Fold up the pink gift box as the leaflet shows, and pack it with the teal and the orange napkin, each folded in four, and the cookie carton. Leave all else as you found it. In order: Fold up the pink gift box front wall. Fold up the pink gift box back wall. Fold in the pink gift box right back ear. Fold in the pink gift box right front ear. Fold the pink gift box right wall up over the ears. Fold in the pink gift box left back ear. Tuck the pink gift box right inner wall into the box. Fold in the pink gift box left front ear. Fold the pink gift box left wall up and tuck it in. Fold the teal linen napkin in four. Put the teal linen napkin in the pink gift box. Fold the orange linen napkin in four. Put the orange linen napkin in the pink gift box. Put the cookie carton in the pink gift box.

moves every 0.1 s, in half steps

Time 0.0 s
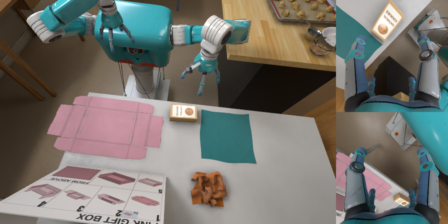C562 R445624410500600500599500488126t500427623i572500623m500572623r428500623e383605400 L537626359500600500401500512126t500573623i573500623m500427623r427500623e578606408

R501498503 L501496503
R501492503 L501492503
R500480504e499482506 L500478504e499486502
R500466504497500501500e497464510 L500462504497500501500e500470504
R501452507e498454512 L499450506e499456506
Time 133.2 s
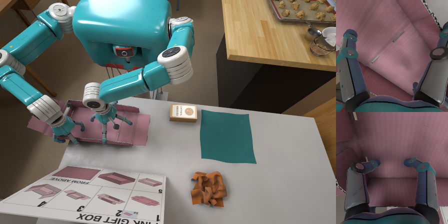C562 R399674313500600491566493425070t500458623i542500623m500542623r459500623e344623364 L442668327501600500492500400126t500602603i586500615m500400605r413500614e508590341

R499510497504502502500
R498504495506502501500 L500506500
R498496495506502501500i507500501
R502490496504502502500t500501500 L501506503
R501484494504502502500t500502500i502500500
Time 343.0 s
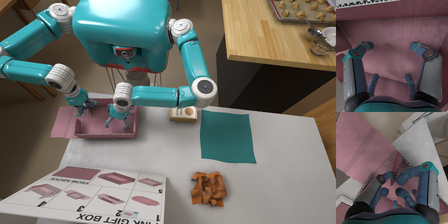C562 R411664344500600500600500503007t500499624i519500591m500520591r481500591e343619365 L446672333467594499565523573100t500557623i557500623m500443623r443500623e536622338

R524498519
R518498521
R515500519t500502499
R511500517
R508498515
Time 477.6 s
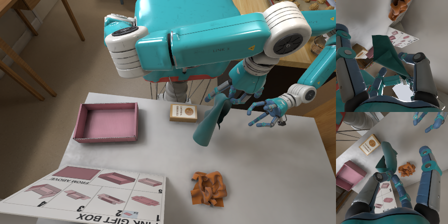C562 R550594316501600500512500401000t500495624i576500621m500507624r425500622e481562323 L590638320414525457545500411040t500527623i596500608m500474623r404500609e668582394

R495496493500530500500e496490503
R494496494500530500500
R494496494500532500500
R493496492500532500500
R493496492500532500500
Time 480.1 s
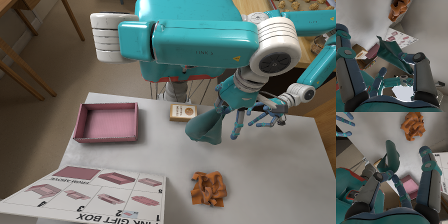C562 R542594305500600500401500487000t500495624i576500621m500507624r425500622e474555325 L590638320414526456546500411040t500527623i596500608m500474623r404500609e668582394

hold
hold
hold
hold
hold
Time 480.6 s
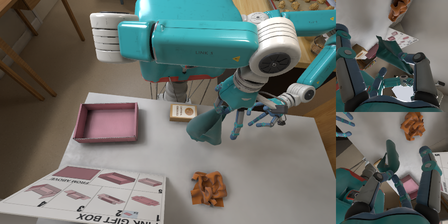C562 R542594305500600500401500487000t500495624i576500621m500507624r425500622e474555325 L590638320414526456546500411040t500527623i596500608m500474623r404500609e668582394

hold
hold
hold
hold
hold
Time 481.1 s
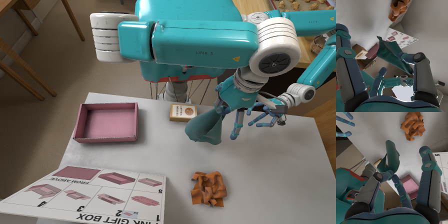C562 R542594305500600500401500487000t500495624i575500621m500507624r425500622e474555325 L590638320414526456546500411040t500527623i596500608m500474623r404500609e668582394

hold
hold
hold
hold
hold
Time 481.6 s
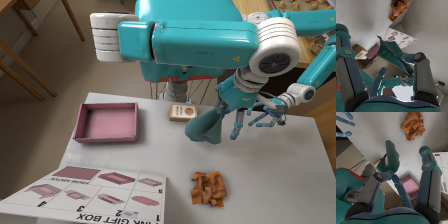C562 R542594305500600500401500487000t500495624i575500621m500507624r425500622e474555325 L590638320414526456546500411040t500527623i596500608m500474623r404500609e668582394

hold
hold
hold
hold
hold
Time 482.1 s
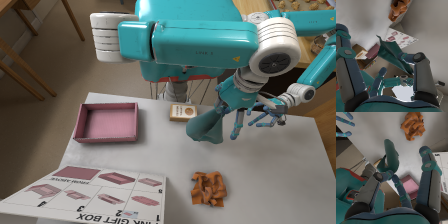C562 R542594305500600500401500487000t500495624i576500621m500507624r425500622e474555325 L590638320414526456546500411040t500527623i596500608m500474623r404500609e668582394

hold
hold
hold
hold
hold
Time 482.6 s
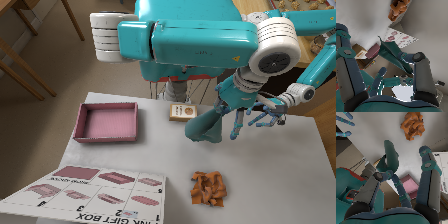C562 R542594305500600500401500487000t500495624i575500621m500507624r425500622e474555325 L590638320414526456546500411040t500527623i596500608m500474623r404500609e668582394

hold
hold
hold
hold
hold
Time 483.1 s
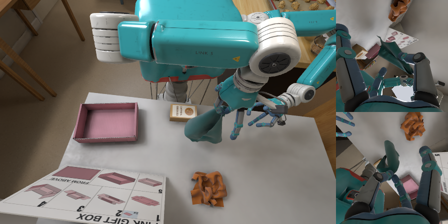C562 R542594305500600500401500487000t500495624i575500621m500507624r425500622e474555325 L590638320414526456546500411040t500527623i596500608m500474623r404500609e668582394

hold
hold
hold
hold
hold
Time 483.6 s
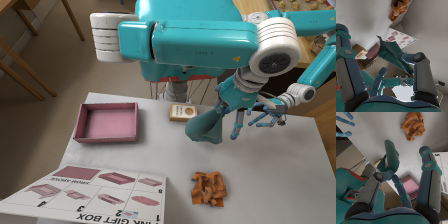C562 R542594305500600500401500487000t500495624i576500621m500507624r425500622e474555325 L590638320414526456546500411040t500527623i596500608m500474623r404500609e668582394

hold
hold
hold
hold
hold
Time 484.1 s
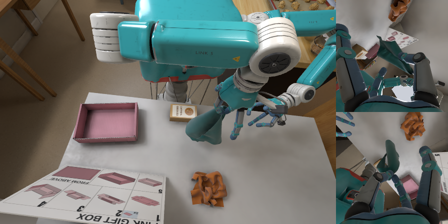C562 R542594305500600500401500487000t500495624i575500621m500507624r425500622e474555325 L590638320414526456546500411040t500527623i596500608m500474623r404500609e668582394

hold
hold
hold
hold
hold
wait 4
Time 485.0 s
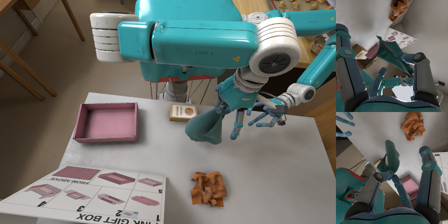C562 R542594305500600500401500487000t500495624i576500621m500507624r425500622e474555325 L590638320414526456546500411040t500527623i596500608m500474623r404500609e668582394

R501496503500494500500 L499496502500504500500
R502496505500486500500 L501496503500506500500
R503496506500482500500 L501498503500508500500
R503496506500480500500 L499496502500510500500e496492486
R503496506500478500500 L499496502500510500500
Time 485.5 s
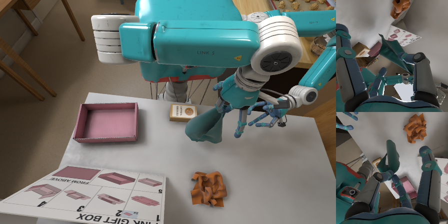C562 R542594306500600500404500473000t500495624i576500621m500507624r425500622e475555325 L590638320411526462540500408040t500527623i596500608m500474623r404500609e667581392

R502498505500478500500 L499496502500508500500
R503498506500476500500 L500496504500508500500
R503496506500476500500 L501496503500510500500
R503496506500474500500 L499496502500510500500
R503496506500472500500 L499496502500510500500
